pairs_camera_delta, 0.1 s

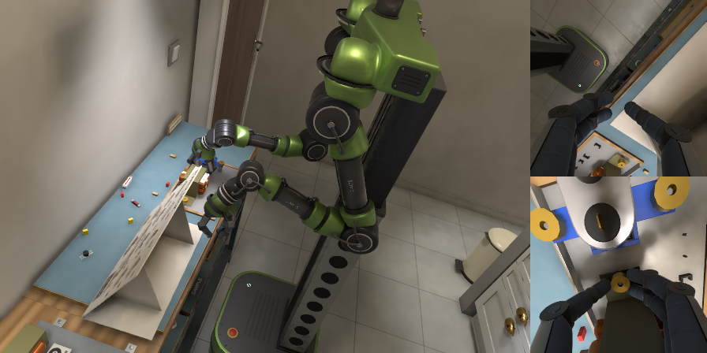R -251 -12 1490, -21 75 62, 90 39 -17, 20, tips 0 -18 143, 12 19 145, -12 19 146. L -151 170 1159, -21 75 63, -91 8 -40, 14, tips 0 16 145, 12 -15 146, -12 -15 147. Base. Camera 1021, 21 -75 -62

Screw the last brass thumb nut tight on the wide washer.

R: position x=+0 y=+1 z=-1 rotation rx=+3.6 ry=-13.0 rz=-10.8 grip=-1 thumb thumb_x=+0 thumb_y=-2 thumb_z=+1 index index_x=+0 index_y=+0 index_z=+0 middle middle_x=+0 middle_y=-2 middle_z=+0 | L: position x=+0 y=+0 z=+0 grip=+1 thumb thumb_x=+0 thumb_y=+0 thumb_z=+0 index index_x=+0 index_y=+0 index_z=+0 middle middle_x=+0 middle_y=+0 middle_z=+0 | base forward=+0 left=+0 turn_left=+0.0
